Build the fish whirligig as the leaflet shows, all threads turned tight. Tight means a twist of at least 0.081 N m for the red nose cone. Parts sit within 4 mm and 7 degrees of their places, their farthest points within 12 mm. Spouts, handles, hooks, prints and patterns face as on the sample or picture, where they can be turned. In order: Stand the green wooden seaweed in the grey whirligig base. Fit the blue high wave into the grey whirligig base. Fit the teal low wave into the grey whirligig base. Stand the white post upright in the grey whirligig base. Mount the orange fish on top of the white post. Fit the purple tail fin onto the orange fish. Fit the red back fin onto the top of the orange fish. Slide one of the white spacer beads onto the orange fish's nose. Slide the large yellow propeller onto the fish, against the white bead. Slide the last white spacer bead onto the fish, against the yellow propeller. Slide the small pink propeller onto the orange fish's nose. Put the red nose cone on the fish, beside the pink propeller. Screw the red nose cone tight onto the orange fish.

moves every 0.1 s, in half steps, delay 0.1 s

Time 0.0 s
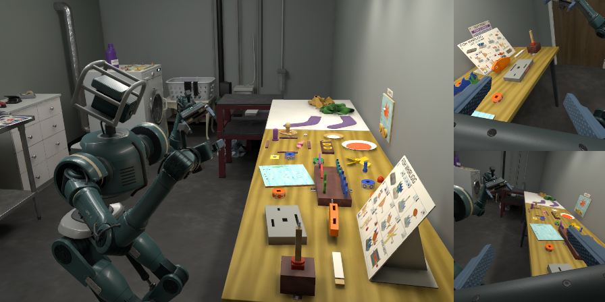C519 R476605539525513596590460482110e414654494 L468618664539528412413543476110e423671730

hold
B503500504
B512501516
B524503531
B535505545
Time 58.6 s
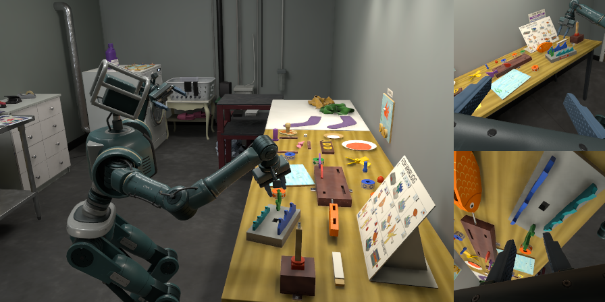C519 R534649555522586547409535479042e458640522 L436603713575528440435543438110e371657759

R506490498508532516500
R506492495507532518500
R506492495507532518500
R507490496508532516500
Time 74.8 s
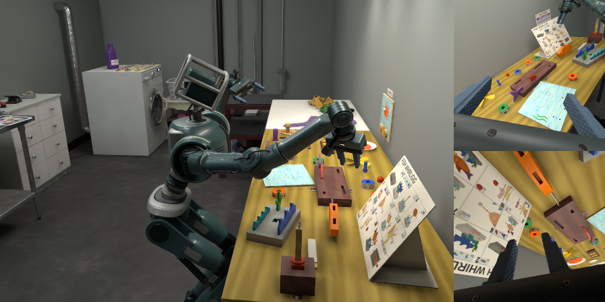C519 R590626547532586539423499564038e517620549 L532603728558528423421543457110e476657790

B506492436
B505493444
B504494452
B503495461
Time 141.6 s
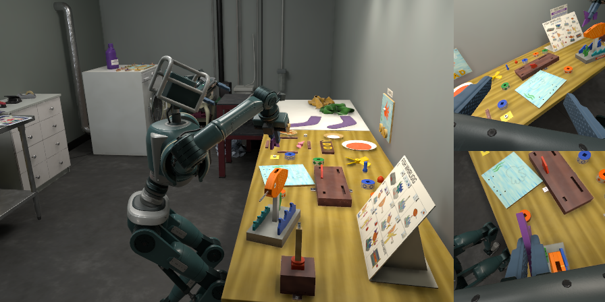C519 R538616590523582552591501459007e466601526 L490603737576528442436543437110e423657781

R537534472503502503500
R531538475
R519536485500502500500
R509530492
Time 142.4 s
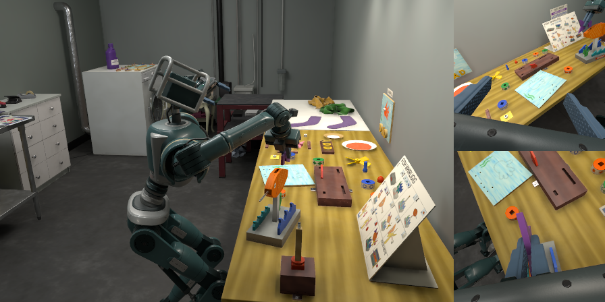C519 R546628584522582553590503457007e469607524 L490603737576528442436543437110e423657781

R500500500
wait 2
R500502500
R500504500
R497508500
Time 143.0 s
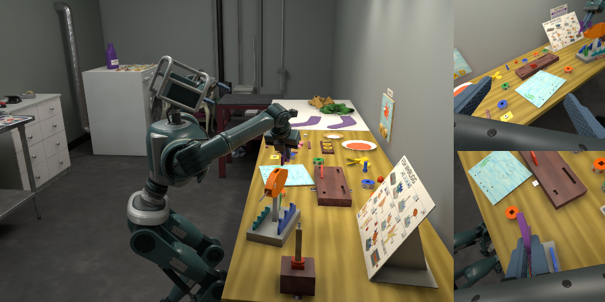C519 R546628584522582553590503457007e469607524 L490603737576528442436543437110e423657781

R497510500
R498510501
R501510502
R500510500
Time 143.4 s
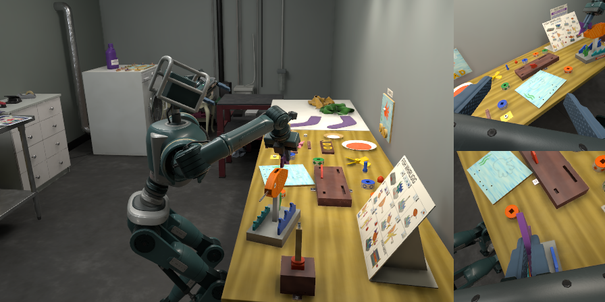C519 R546630584522582553590503457007e469609524 L490603737576528442436543437110e423657781

R500512500
R500514500
R500514500
R500514500
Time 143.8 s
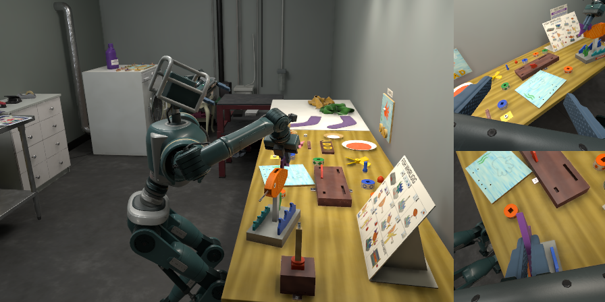C519 R546632584522582553590503457007e469610523 L490603737576528442436543437110e423657781

R500514500
R500514500501500502500
R500514500
R500514500
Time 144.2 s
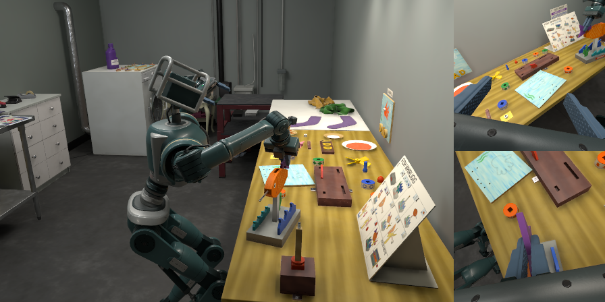C519 R546635584522582553590503457007e469611523 L490603737576528442436543437110e423657781

R500514500
R500514500
R500514500
R500512500
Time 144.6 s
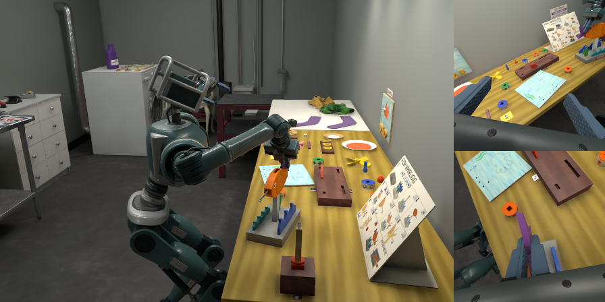C519 R546637584522582553590503457007e469613522 L490603737576528442436543437110e423657781

R500500500
hold
hold
hold
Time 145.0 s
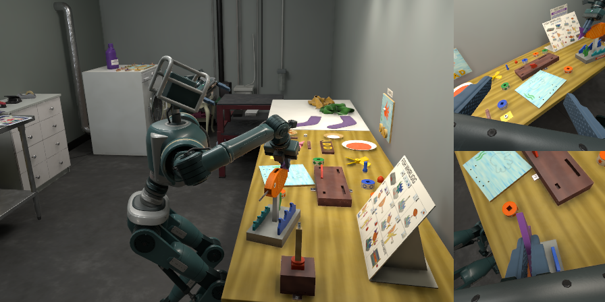C519 R546637584522582553590503457007e469613522 L490603737576528442436543437110e423657781

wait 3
R501502502
R503504503496498501500
R503506503
R501508502
R500512500500500500500
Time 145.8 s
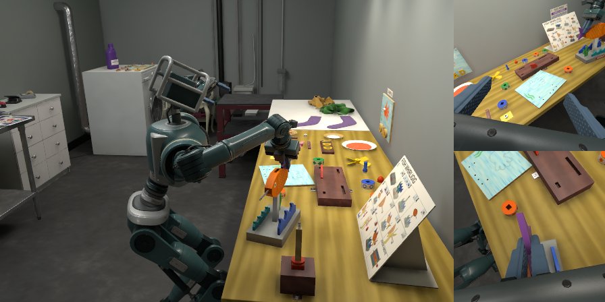C519 R546638584521583551591503458007e470611523 L490603737576528442436543437110e423657781

R500516500
R502500499
hold
hold
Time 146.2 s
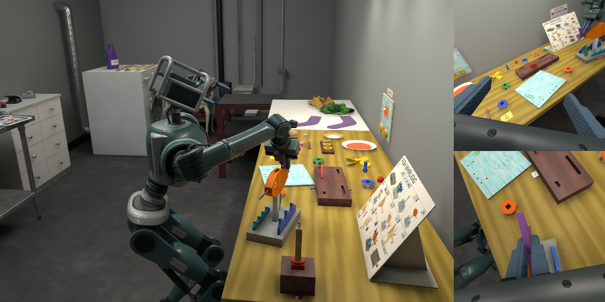C519 R546638584521584551591503458007e470611523 L490603737576528442436543437110e423657781

hold
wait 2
R500496500
R500492500
hold
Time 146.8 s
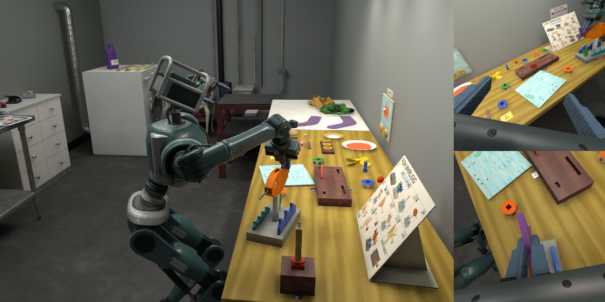C519 R546638584521583551591503458007e470611523 L490603737576528442436543437110e423657781

R500494500
hold
hold
R498508501
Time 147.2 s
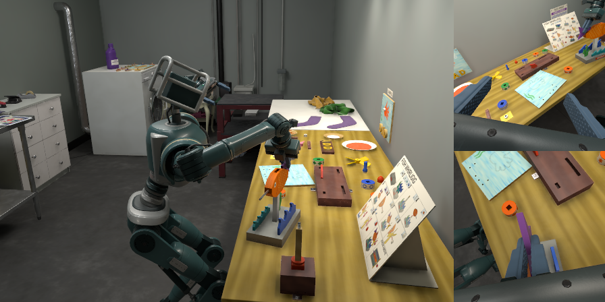C519 R546637584521583551591503458007e470610523 L490603737576528442436543437110e423657781

R498516501
R500518500
R500510500
R500506497
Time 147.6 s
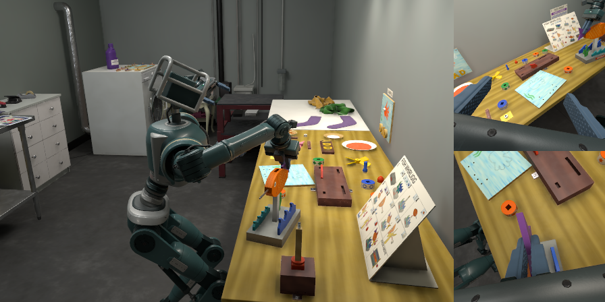C519 R546638585521583551591502458007e470611523 L489603737576528442436543437110e423657781

R500500497
hold
hold
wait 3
R500502500
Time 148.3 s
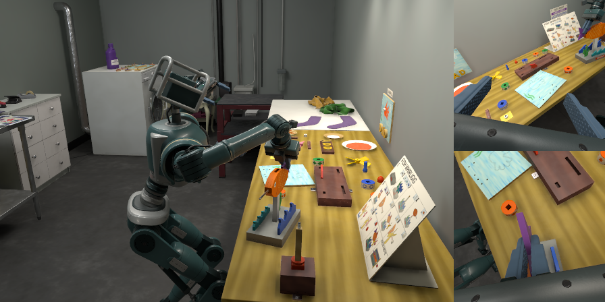C519 R546638584521583551591503458007e469611523 L490603737576528442436543437110e423657781

hold
hold
R500502500500500500525
hold
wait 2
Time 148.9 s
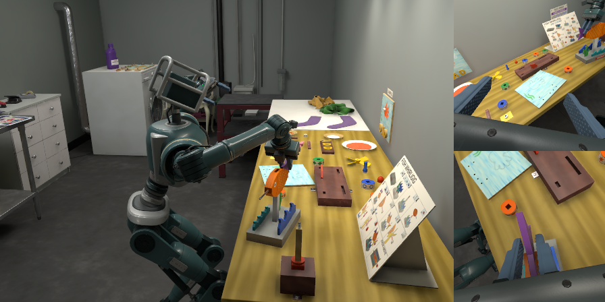C519 R546638584521583551591503458020e470611523 L490603737576528442436543437110e423657781

hold
hold
R500496500
R500488500
R500476500
